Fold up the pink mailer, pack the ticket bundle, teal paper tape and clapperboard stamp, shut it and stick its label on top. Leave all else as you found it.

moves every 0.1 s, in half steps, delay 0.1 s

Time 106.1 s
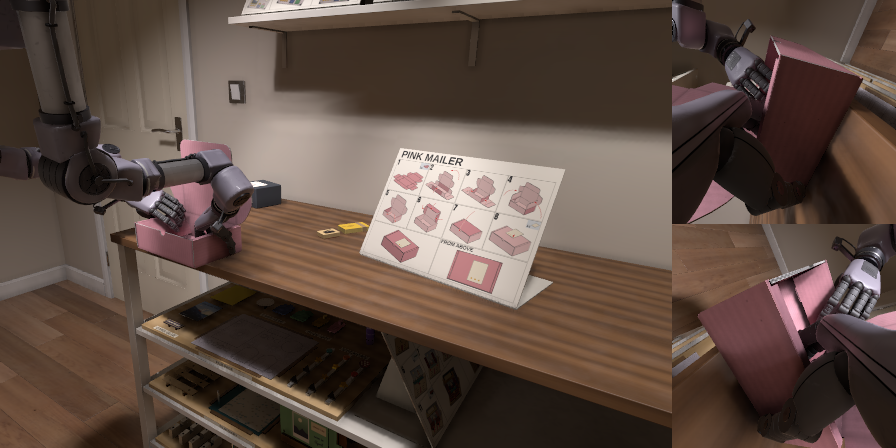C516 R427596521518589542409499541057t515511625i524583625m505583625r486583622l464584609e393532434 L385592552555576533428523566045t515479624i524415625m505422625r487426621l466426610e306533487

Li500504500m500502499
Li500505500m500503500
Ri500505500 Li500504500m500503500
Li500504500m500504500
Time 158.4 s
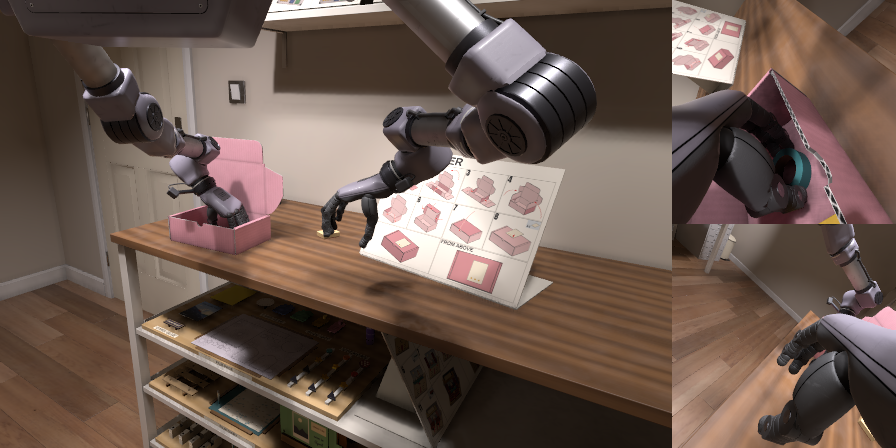C516 R506567460480598507408479534058t515510624i524583625m505583625r486583622l464584609e553502374 L428596540509598517411500545038t515484624i522432626m505429625r488437622l464413610e401513475

R499502508500502500500t500498500i500501500m500502500r500502500l500501500 Lt502492499i499506499
R494508549499510497500i500502500l500502500 Lt500497500i500502500l500499500
R491514592497518495500r500502500 Lt499500500i500499500m500500499
R485516615496522494500 Lt499500500m500499500r500499500
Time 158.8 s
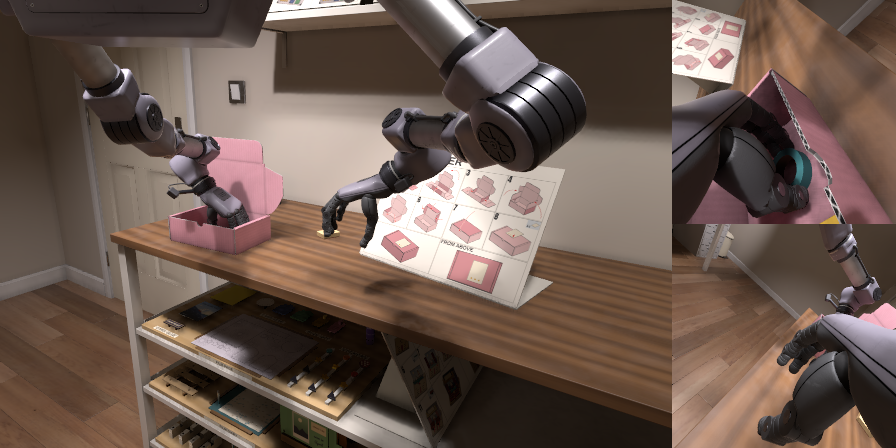C516 R506568464481598507409480537060t515509624i524584625m505584625r486584622l464585609e548508376 L429596540509598517410500545039t516485625i522432626m505429625r488437622l464413610e401513474

R488516620494524494500 Lt499500500i500499500m500498500r500498500l500499500
R486518620496524494500 Lt500501500i500499500r500498500l500499500
R486518618496524494500 Lt500503500i500497500m500497500r500496500l499497499
R489516616496524492500 Lt500506499i501491499m500493500r499492500l499494498
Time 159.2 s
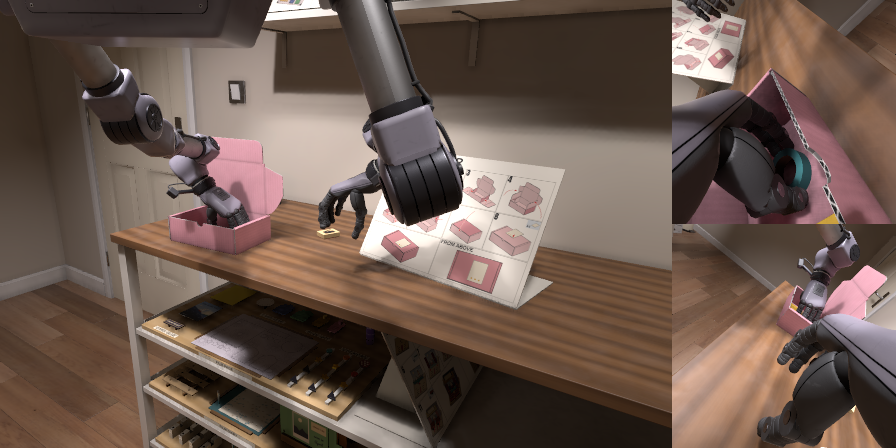C516 R503571489486599506416485552061t515509624i524585625m505585625r486585622l464586609e524528395 L428596540509598517410500545042t515486625i522430626m505427625r488436622l463412609e401514474

R488516618496524492500 L500494500t500507500i502483499m500490500r499490500l498492497
R488518618496524492500 L498462499t500505500i502482499r499488500
R488518620496524492500 L494428498t500501500i501493500r499488500
R489516616496524492500 L486404491500498500500t500498500i500501500m500498500r499491500
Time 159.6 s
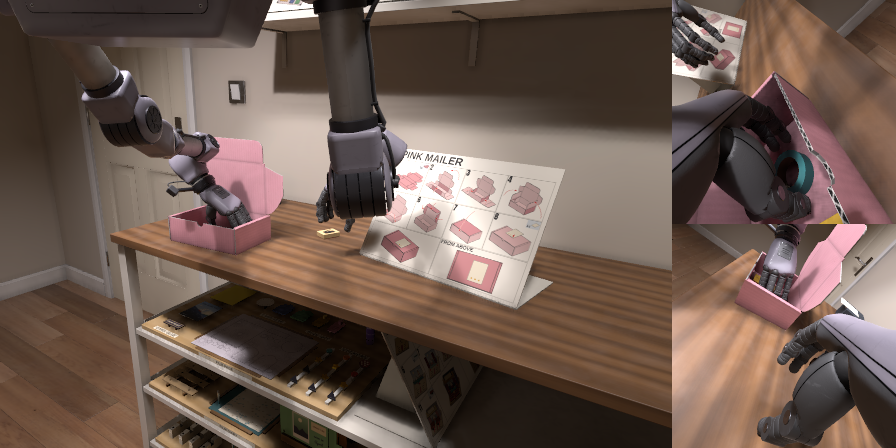C516 R500575514491599504426490567061t515509624i524585625m505585625r486585622l464586609e507533419 L428593540509598517410500545061t515493625i524415625m505418625r487425622l462404607e401515472

R489518616498524493500 L476400477498496499500t500497500l500501500
R489518616499524491500 L459430446495488496500l500502501
R489518616497524491500 L445464417490480492500
R488518612496522492500 L440484400488476492500l500502501
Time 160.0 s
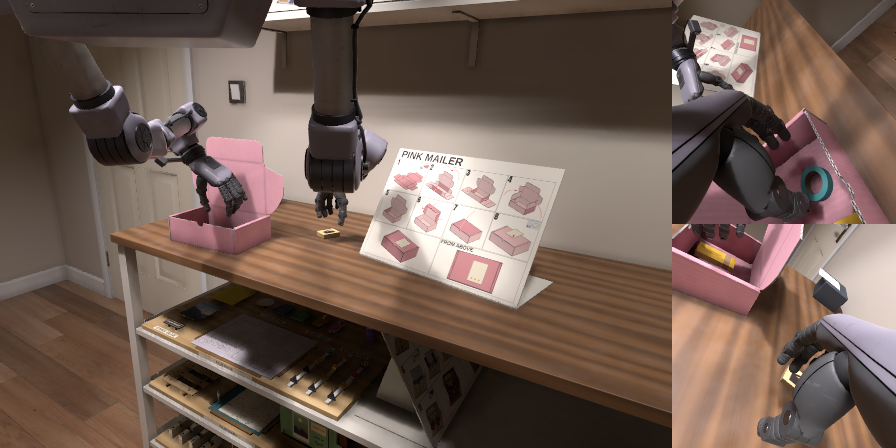C516 R498579539496600502439496579061t515509624i524585625m505585625r486585622l464586609e498527443 L423574534509598517408501540059t515491625i524416625m505416625r486416622l462405606e398524460

R489516610498522493500 L441490398488474492500l501502501
R496508570502514494500 L440492400490474492500l501502501
R498504525503506497500 L439492398489474490500l501502501
L437492393489474490500l501502501
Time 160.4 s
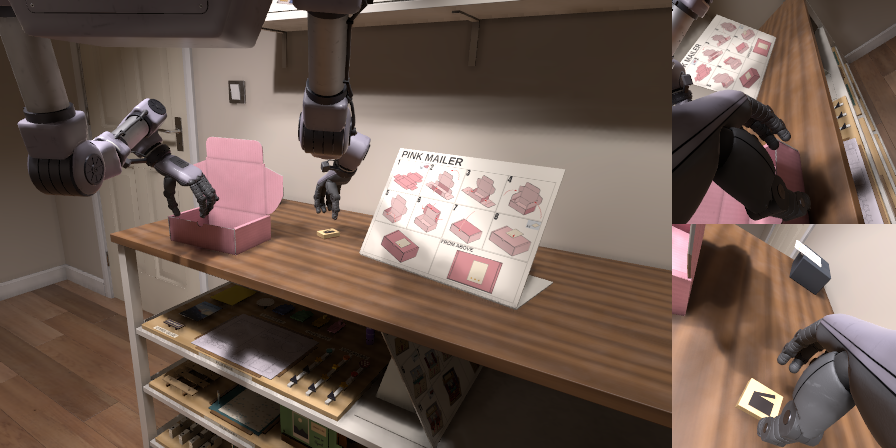C516 R496582560499600500450500587061t515509624i524585625m505585625r486585622l464586609e495515464 L410571513511599512403508522059t515490625i524416625m505416625r486416622l462407608e383532437

L436490394489474490500l501503501
L437490397489474490500
R502500501 L439490398489474490500l501502501
L438490395490474491500l500502501
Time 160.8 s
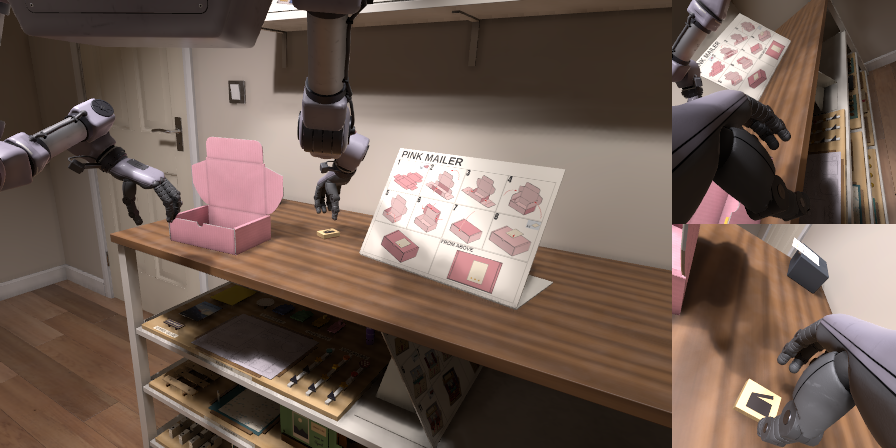C516 R496582560500600500451500587061t515509624i524585625m505585625r486585622l464586609e494515464 L397569491516599507401516502059t515490625i524416625m505416625r486416622l463411609e355528411

L440490400490476491500
L461494432494484494500l500502500
Ll501503500
L503500499499498497500l500500499
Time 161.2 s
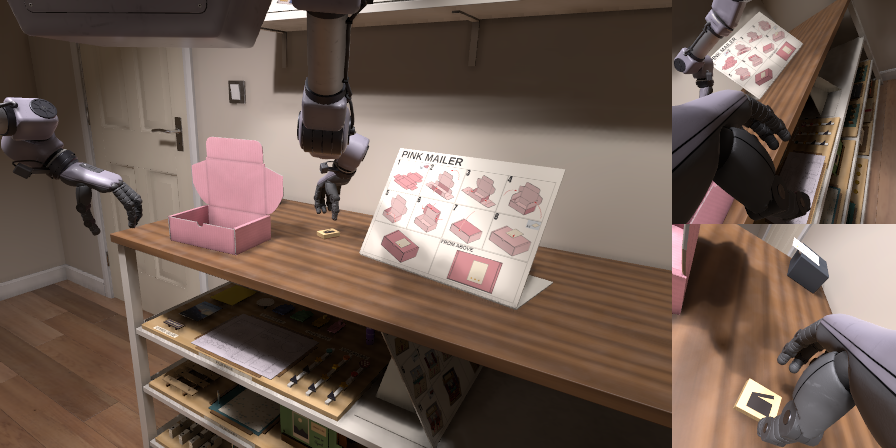C516 R495583560500600500451500587061t515509624i524585625m505585625r486585622l464586609e494515464 L385567471520598504403520485059t515490625i524416625m505416625r486416622l464413610e324503396

Ll500502500
hold
L500500500
hold
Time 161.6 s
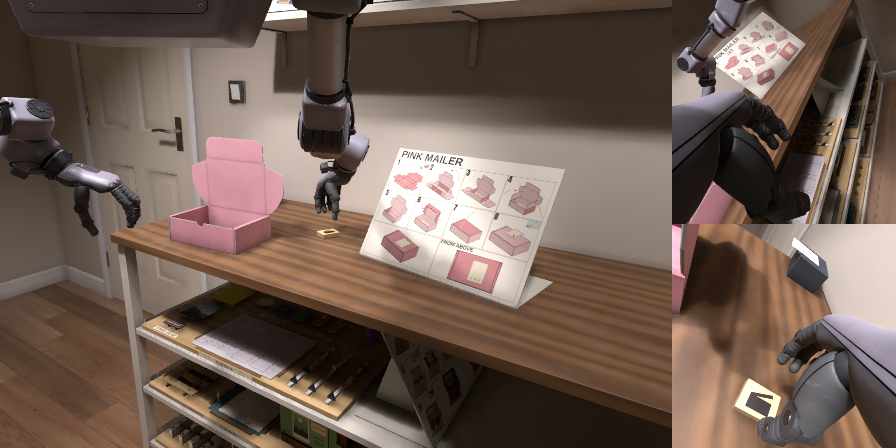C516 R496582560500600500451500587061t515509624i524585625m505585625r486585622l464586609e494515464 L386567471521598504404521484059t515490625i524416625m505416625r486416622l464415609e323501396

L502500501
L503500503
hold
L500500500
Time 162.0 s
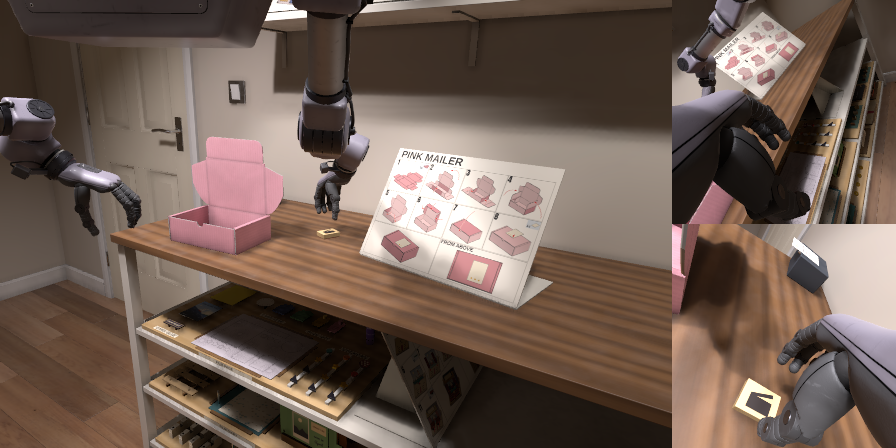C516 R496583560500600500451500587061t515509624i524585625m505585625r486585622l464586609e494515464 L386567471521598504404521484059t515490625i524416625m505416625r486416622l464416610e323502396

hold
hold
R502526501498498499500
R502552501
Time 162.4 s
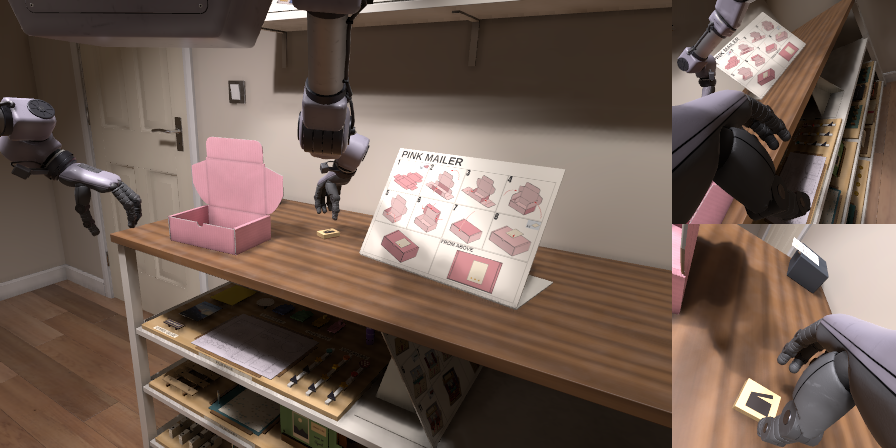C516 R496582560500600500451500587061t515509624i524585625m505585625r486585622l464586609e494515464 L386567471521598504404521484059t515490625i524416625m505416625r486416622l464416610e323502396

R501554503500498500500
R499544502
R499536502
R500532500
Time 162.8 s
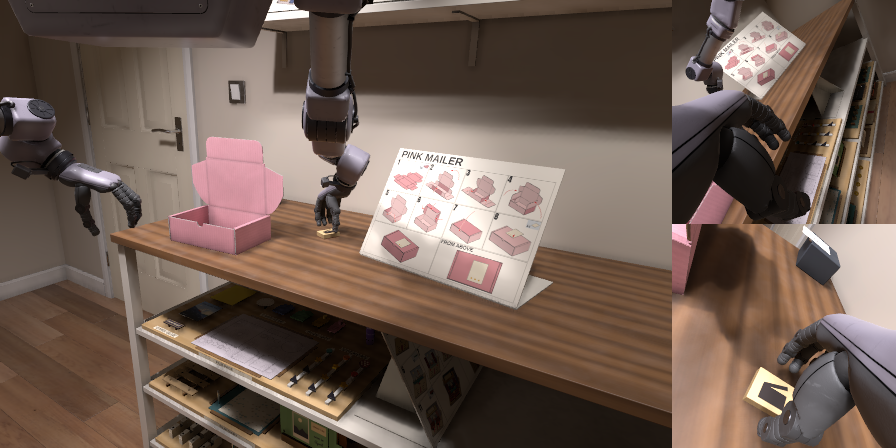C516 R496593561500600500450500586061t515509624i524585625m505585625r486585622l464586609e496510470 L386567471521598504404521484059t515490625i524416625m505416625r486416622l464416610e323502396

R500518500
R500506500
hold
hold
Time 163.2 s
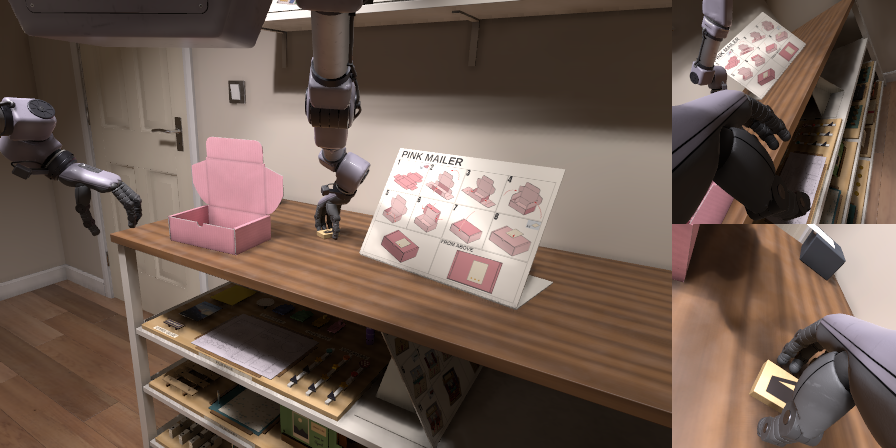C516 R496597561500600500450500586061t515509624i524585625m505585625r486585622l464586609e497504476 L386567471521598504404521484059t515490625i524416625m505416625r486416622l464416610e323502396

Rt500503500i500498500m500498500r500498500l501497500
Rt500506500i500495500m500495500r500495500l501494500
hold
Rt500505500i500495500m500495500r500495500l501495500
Rt500504500i500495500m500495500r500495500l501494500
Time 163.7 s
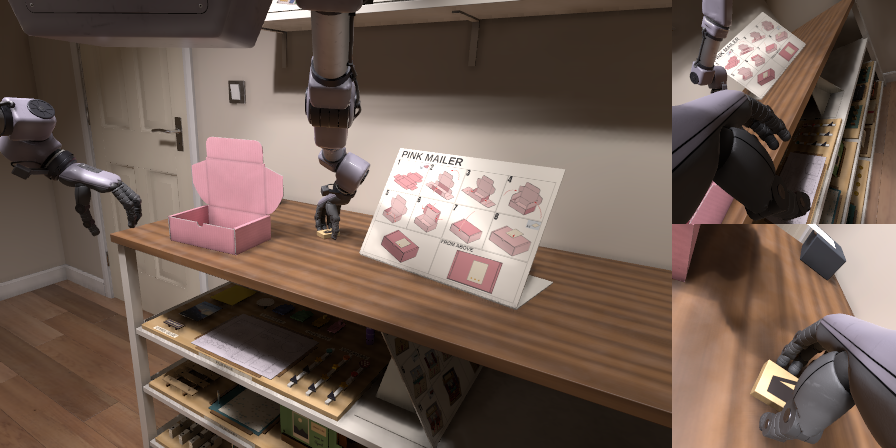C516 R496597561500600500450500586052t515514624i524581625m505581625r486581622l465580609e497504475 L386567471521598504404521484059t515490625i524416625m505416625r486416622l464416610e323502396

Rt500504500i500495500m500495500r500495500l501494500
Rt500504500i500495500m500495500r500495500l501495500
Rt500503500i500495500m500495500r500495500l501495500
Rt500504500i500495500m500495500r500495500l501495500
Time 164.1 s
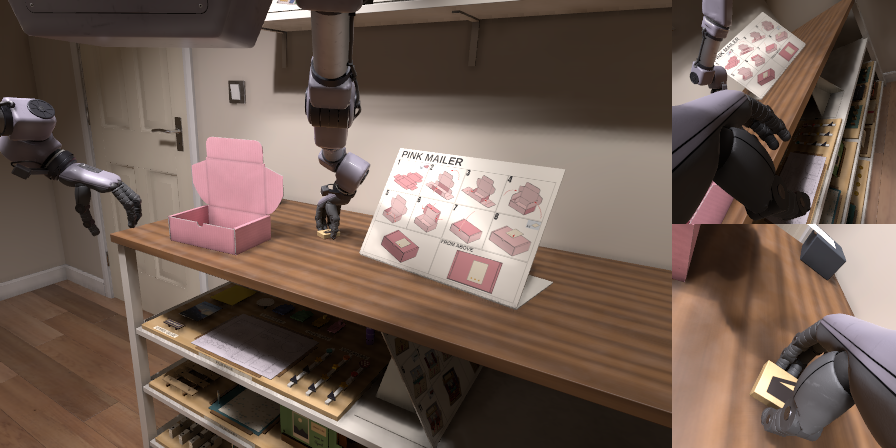C516 R496597561500600500450500586040t515519624i523574625m505574625r487574622l467572609e497504475 L386567471521598504404521484059t515490625i524416625m505416625r486416622l464416610e323502396

Ri500495500m500495500r500495500l501495500
Rt500499500i499494500m500499500r500495500l501495500
Rt500504499i500498499m500499499r500499500l500498500
Rt500510499i500497499m500499499r500499500
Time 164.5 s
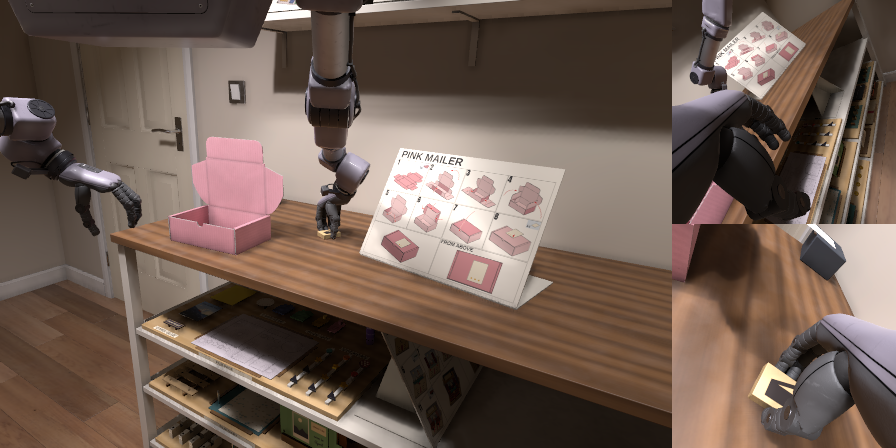C516 R496597561500600500450500586038t515518624i523570626m505571625r487570622l468566609e497504475 L386567471521598504404521484059t515490625i524416625m505416625r486416622l464416610e323502396

Rt501516498i500496499m500497499r500499500
Rt501514498
Rt501514497i499493498m500495499r500497499l500499500
Ri499492498
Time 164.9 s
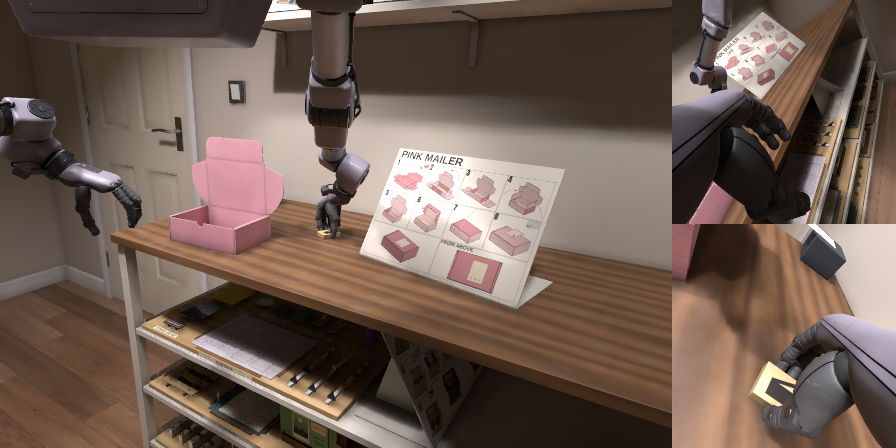C516 R496597561500600500450500586035t515520624i523571625m505571625r487570622l468566609e497504475 L386567471521598504404521484059t515490625i524416625m505416625r486416622l464416610e323502396

hold
Rr500498499l500499500
R500496500
R501480498499498502500
R500464494
R503456491
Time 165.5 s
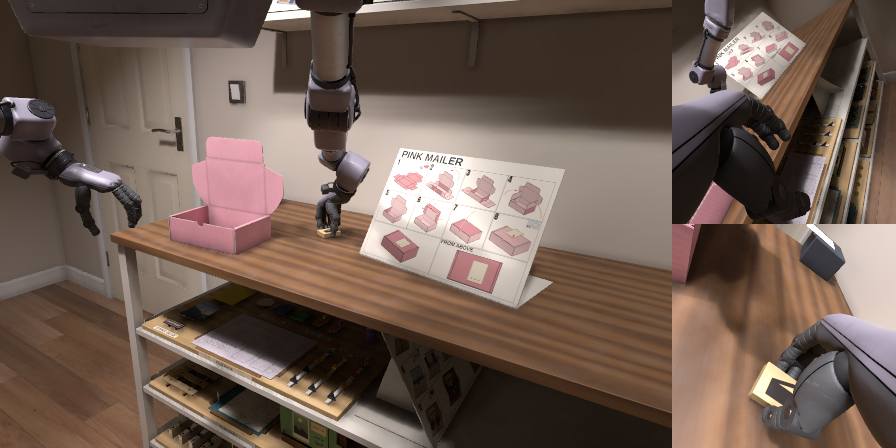C516 R496596561500600500449500586035t515520624i523571625m505571625r487570621l468565609e497507473 L386567471521598504404521484059t515490625i524416625m505416625r486416622l464416610e323502396

R504452487
R512448464500496500500
R519444437500492500500
R525442413500490500500
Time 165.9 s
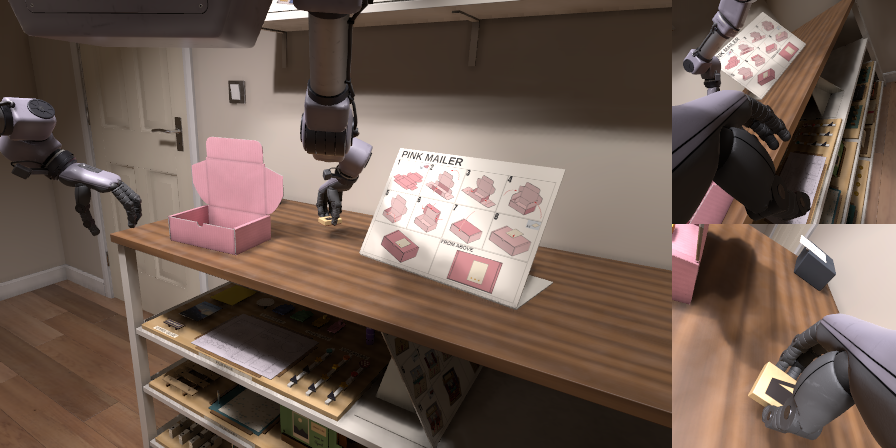C516 R497585556500600500448500585035t515520624i523571625m505571625r487570621l468565609e496518461 L386567471521598504404521484059t515490625i524416625m505416625r486416622l464416610e323502396

R528436404500488500500
R530440396497488501500
R531450392497488501500
R533464387497488501500
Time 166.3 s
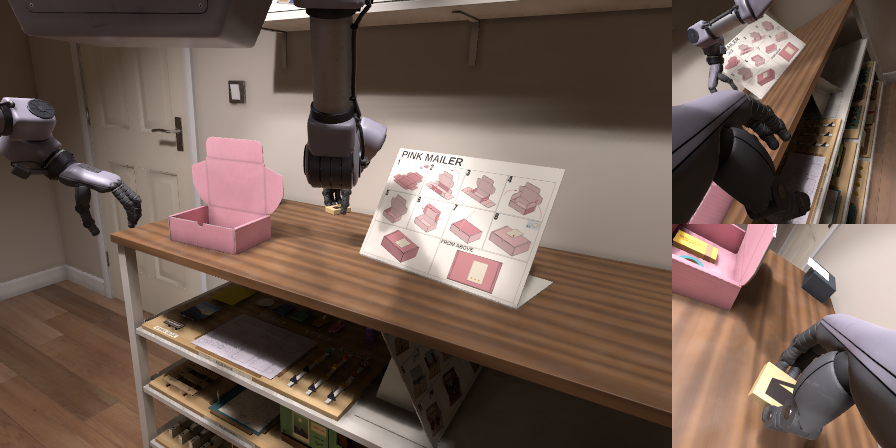C516 R503572537500600501442500581035t515520624i523571625m505571625r487570621l468565609e499528441 L386567471521598503404521484059t515490625i524416625m505416625r486416622l464416610e323502396

R534480385497486501500
R536496379497486501500
R534512379497488501500
R533524380497488501500
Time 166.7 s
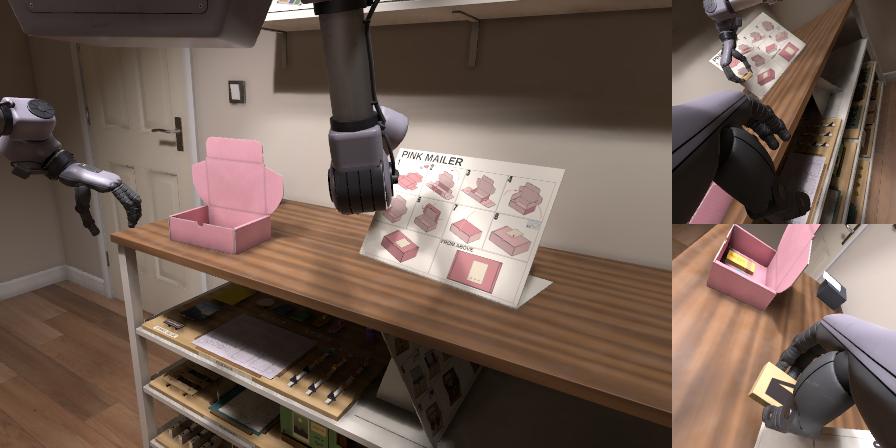C516 R510566512501600500434500575035t515520624i523571625m505571625r487570621l468565609e512532418 L386567471521598503404521484059t515490625i524416625m505416625r486416622l464416610e323502396

R534528385499488502500
R527522412499490502500
R511510460
hold
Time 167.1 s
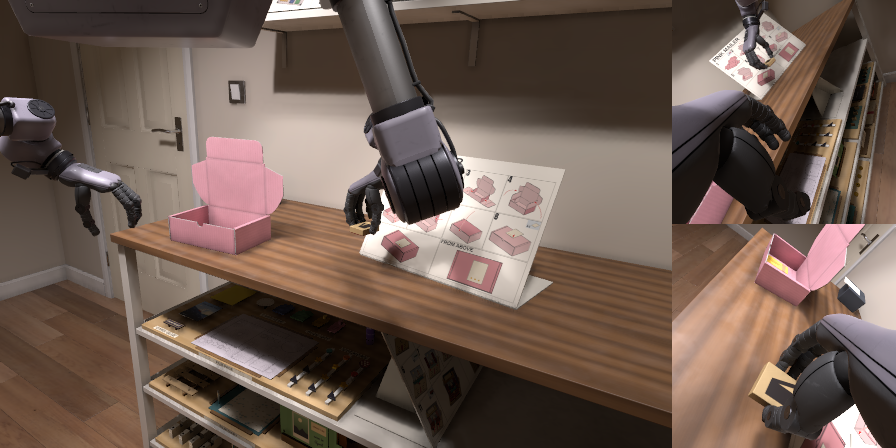C516 R517571488500600500428500570035t515520624i523571625m505571625r487570621l468565609e529526393 L386567471521598503404521484059t515490625i524416625m505416625r486416622l464416610e323502396

hold
Rt500514498r500499500
hold
B500501500
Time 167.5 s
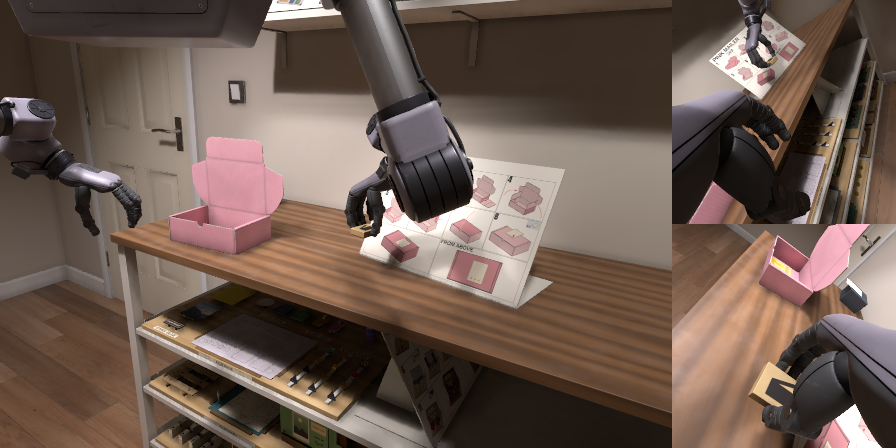C516 R517571487500600500428500570035t515520624i523571625m505571625r487571621l468565609e530525392 L386567471521598504404521484059t515490625i524416625m505416625r486416622l464416610e323502396

B502506500
B504516501
B506528502
B507539502
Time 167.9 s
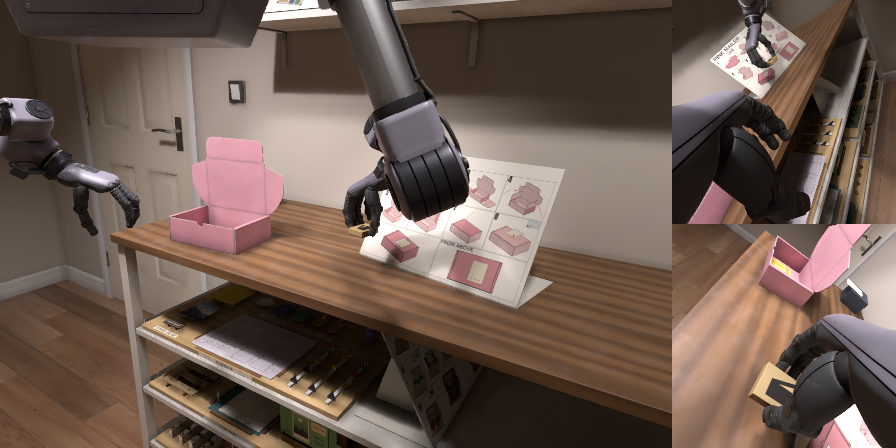C516 R514571489500600500428500569035t515520625i523571625m505571625r487571622l468565609e527525394 L384567472521598504404521484059t515490625i524416625m505416625r486416622l464416610e321502397

B509547502
B511555503
B512560504
B513565504
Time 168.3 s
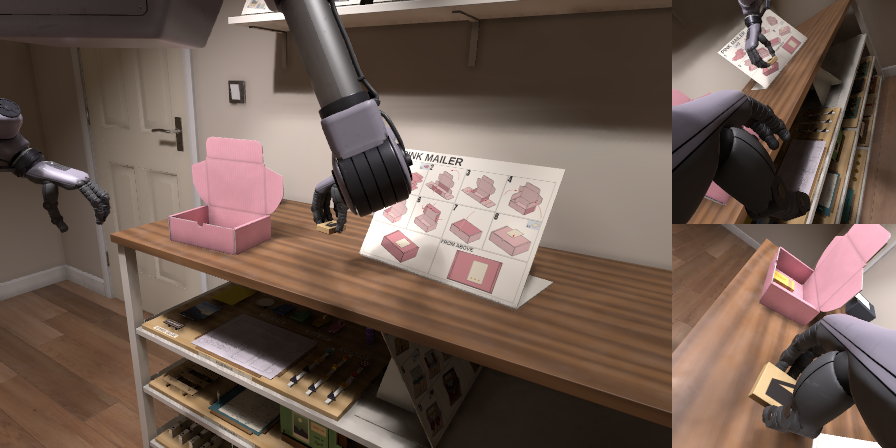C516 R495571495500600500428500569035t515520625i523571625m505571625r487571622l468565609e508525400 L364567477521598504404521483059t515490625i524416625m505416625r486416622l464416610e302502402

B513566504
B513565504
B512562504
B512559503
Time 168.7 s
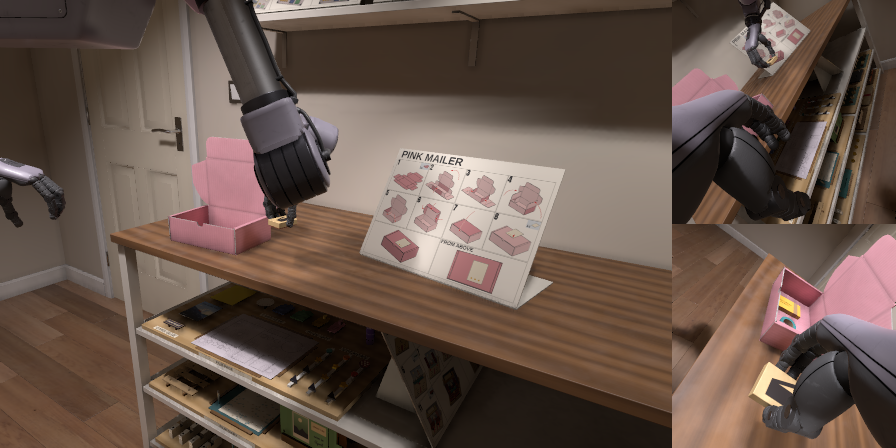C516 R466571504500600500427500568035t515520625i523571625m505571625r487571622l468565609e481525409 L335567484520598504404521482059t515490625i524416625m505416625r486416622l464416610e274502408

B510551503
B509544502
B507536502
B505526502
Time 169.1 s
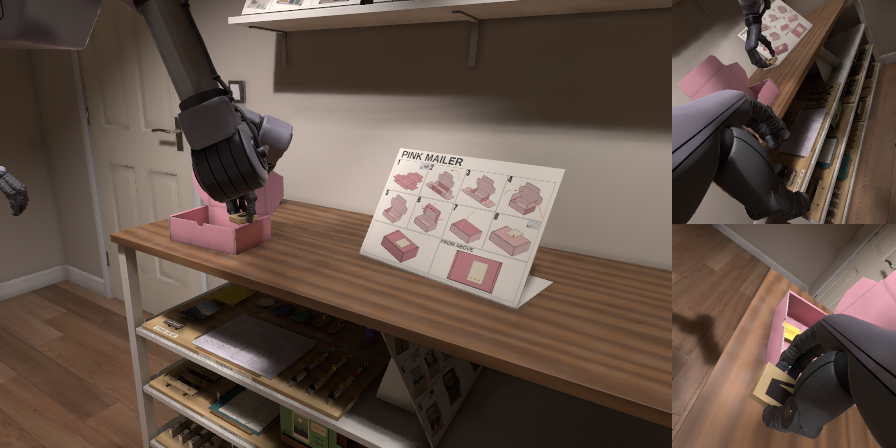C516 R442571511500600500426500567035t515520625i523571625m505571625r487571622l468565609e458525416 L312567490520598504404521481059t515490625i524416625m505416625r486416622l464416610e252502413

Rt502514497i500494499 B503514501
hold
hold
hold
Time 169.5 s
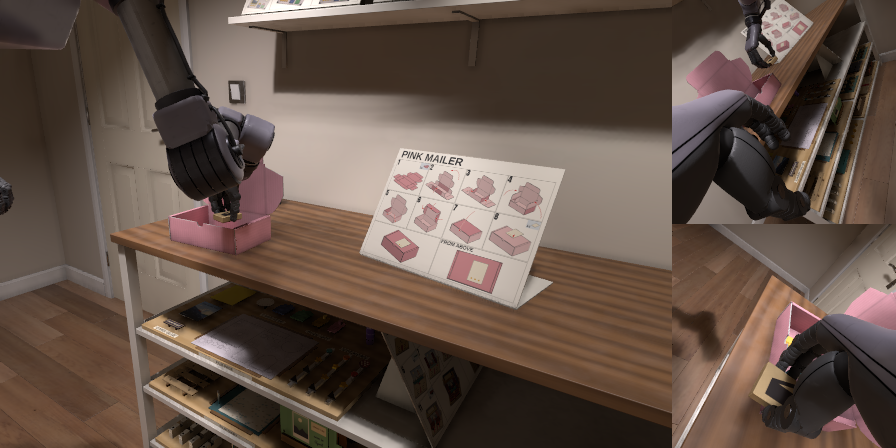C516 R435571513500600500426500567035t515521624i523571625m505571625r487571622l468565609e451525418 L305567492520598504404521481059t515490625i524416625m505416625r486416622l464416610e245502415

hold
hold
hold
R474502540
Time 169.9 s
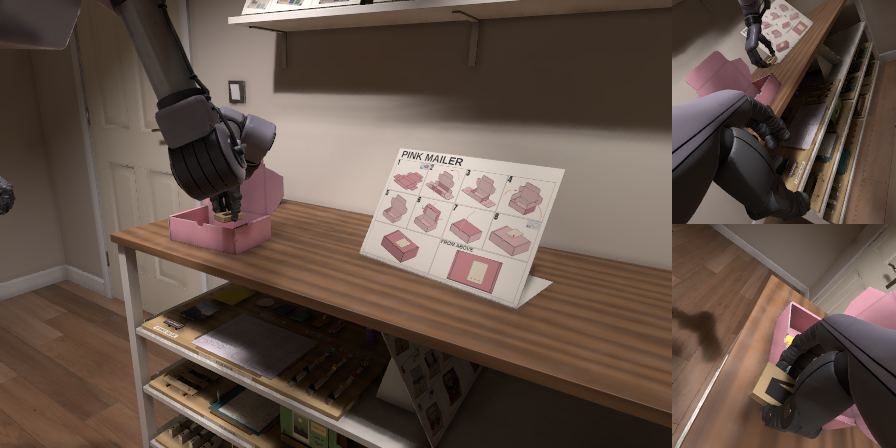C516 R435571513500600500426500567035t516521624i523571625m505571625r487571622l468565609e451525418 L305567492520598504404521481059t515490625i524416625m505416625r486416622l464416610e245502415

R446506581
R428506603
R433506600
R437504595
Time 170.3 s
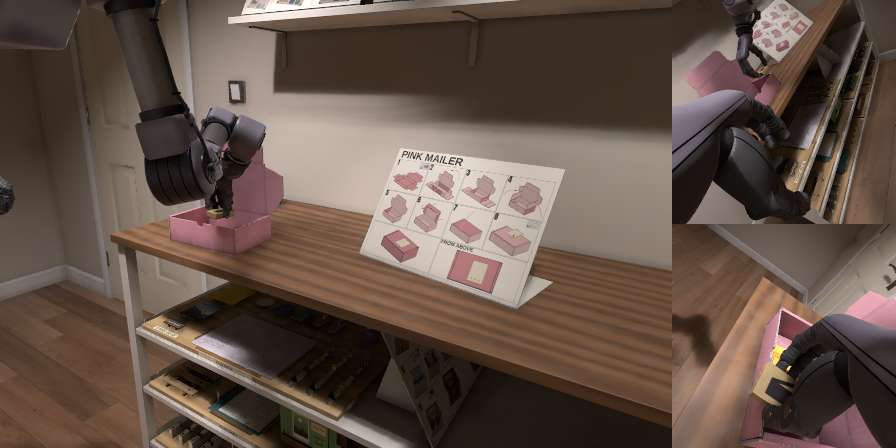C516 R426573526499600500426500567035t516521624i523571625m505571625r487571622l468565609e434532433 L305567492520598504404521481059t515490625i524416625m505416625r486416622l464416610e245502415

R438508591
R448530580
R468554559
R487566532t500513497i500493499
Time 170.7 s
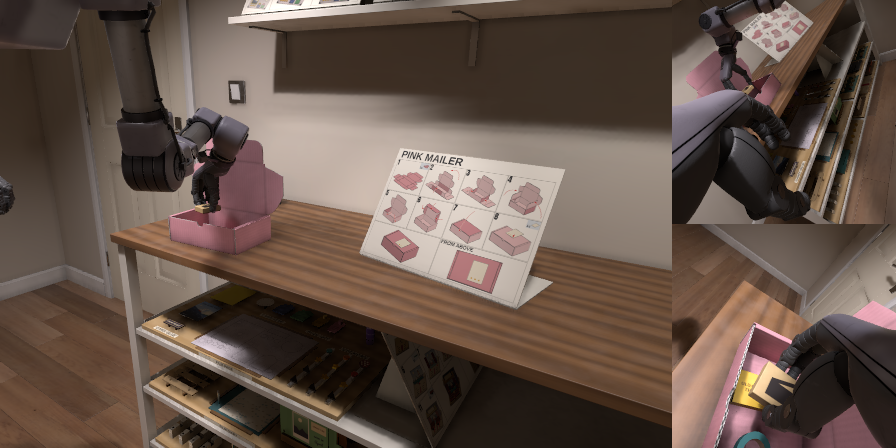C516 R412578547499600499426500567035t516521624i523571625m505571625r487571622l468565609e416531456 L305567492520598504404521481059t515490625i524416625m505416625r486416622l464416610e245502415

R494568517
R500560506
R502544501
R503524499
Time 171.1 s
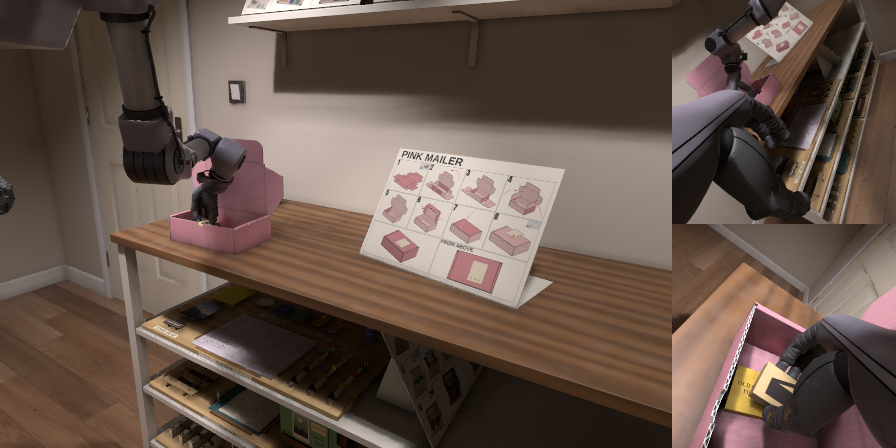C516 R411590551499600499426500567035t515521624i523571626m505571625r487571622l468565609e415530459 L305567492520598504404521481059t515490625i524416625m505416625r486416622l464416610e245502415

hold
hold
hold
Rt500510498i500495499m500496499
Rt500503500i500498500m500499500r500499500
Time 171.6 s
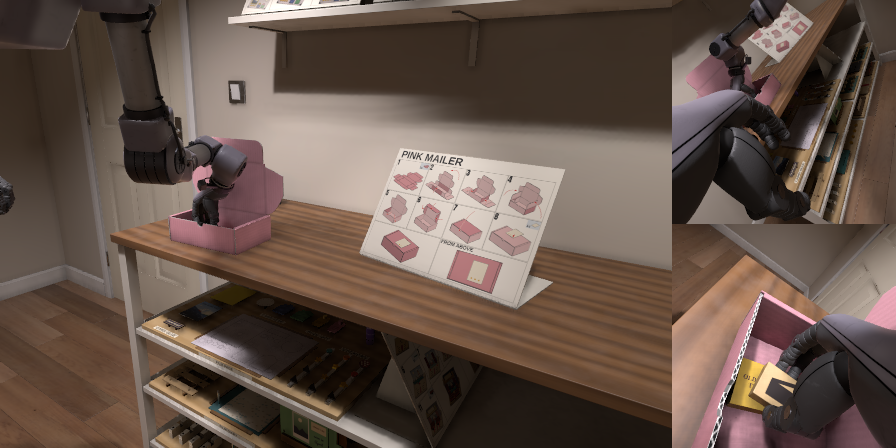C516 R411593551500600500426500567035t515521624i523571626m505571625r487571622l468565609e416530460 L305567492520598504404521481059t515490625i524416625m505416625r486416622l464416610e245502415

Rt500499500i500501500m500501500r500501500
Rl500501500
Ri500501500m500501500r500502500l500502500
Rt500499500i500501500m500501500
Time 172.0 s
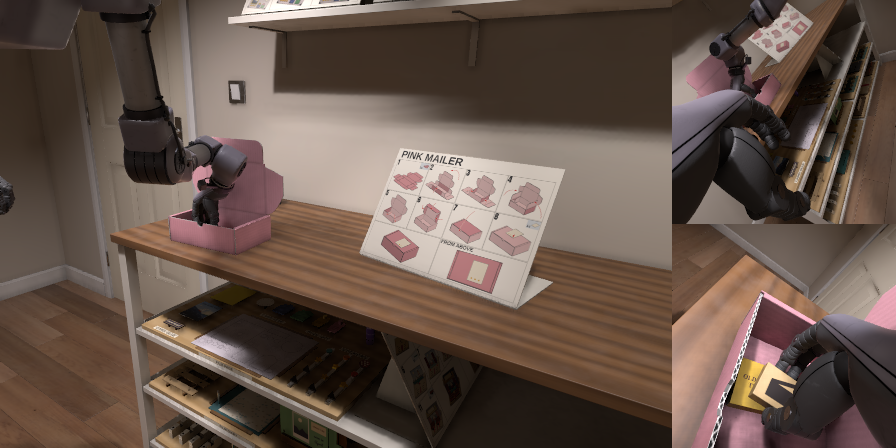C516 R411593551500600500426500567039t515518624i523572626m505572625r487572622l468566609e416530459 L305567492520598504404521481059t515490625i524416625m505416625r486416622l464416610e245502415

Rt500497500i500503500m500503500r500503500l499504500
Rt500493500i501507500m500507500r499507500l498508500
Rt500495500l498511500
Rt500498500l498509500
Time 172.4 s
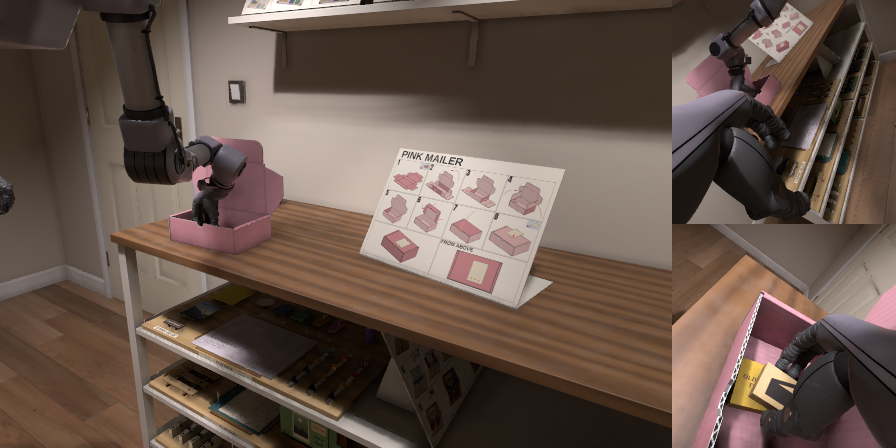C516 R411593551500600500426500567048t515514624i523577626m505577626r487577622l467572609e416530459 L305567492520598504404521481059t515490625i524416625m505416625r486416622l464416610e245502415

Rl499506500
hold
R500494500
R501466498
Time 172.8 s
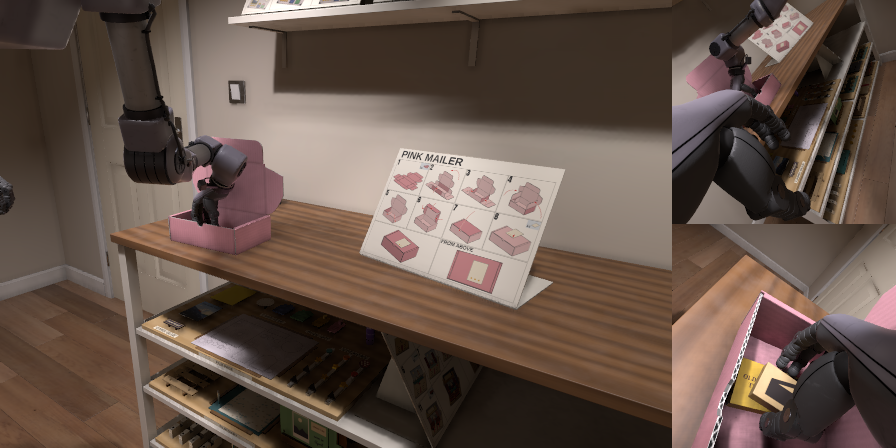C516 R411593551500600500426500567051t515513624i523580626m505580626r486580622l465580609e416530459 L305567492520598504404521481059t515490625i524416625m505416625r486416622l464416610e245502415

R499434496
R502412488
R502410482500500500500
R503440486
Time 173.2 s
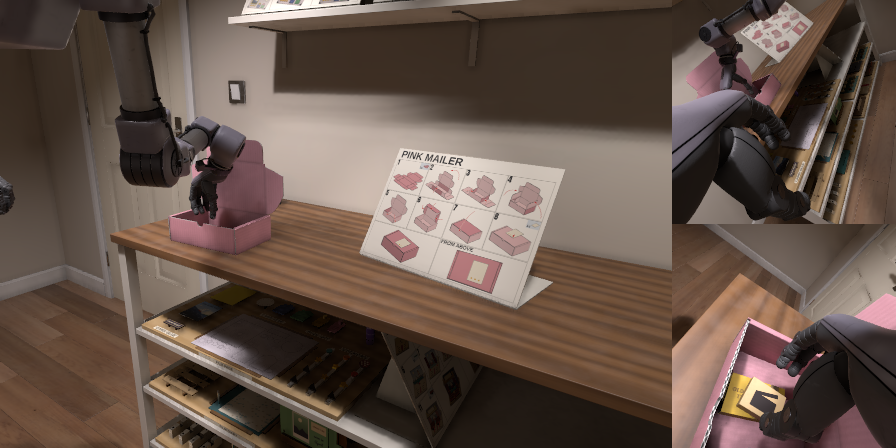C516 R411578549500600500426500567051t515514624i523580626m505580626r486580622l465580609e415531457 L305567492520598504404521481059t515490625i524416625m505416625r486416622l464416610e245502415

R500478494
hold
hold
B500500499
B497501492
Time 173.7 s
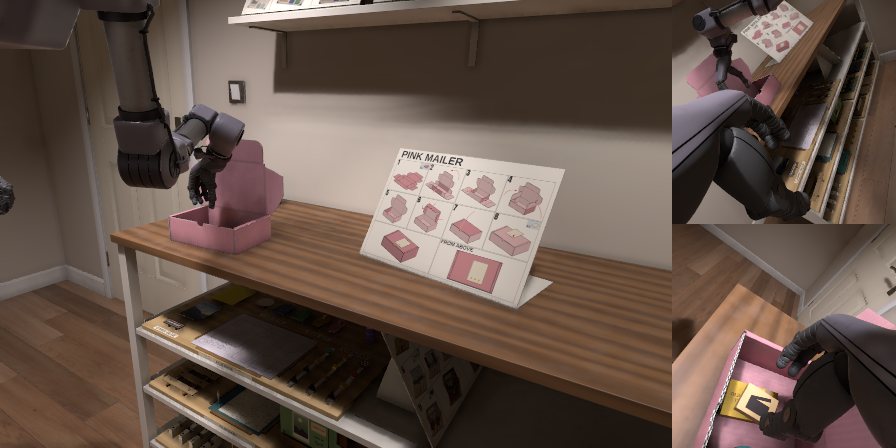C516 R411573548500600500426500567051t515514624i523580626m505580626r486580622l465580609e415531455 L305567492520598504404521481059t515490625i524416625m505416625r486416622l464416610e245502415

B493503477
B489506461
B485508447
R500500500 B482510438
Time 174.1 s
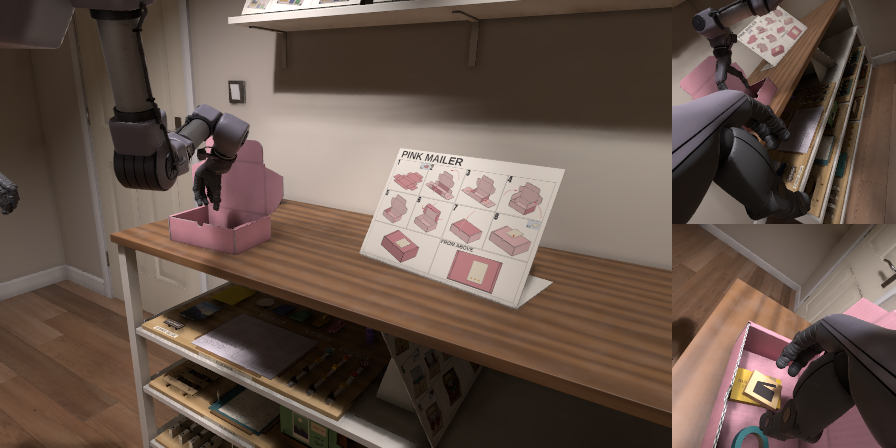C516 R418573542500600500430500572051t515514624i523580626m505580626r486580622l465580609e415531450 L308567493521598503403521487059t515490625i524416625m505416625r486416622l464416610e243502420

R501500498 B481511432
B480511430
B481511432
B483510439
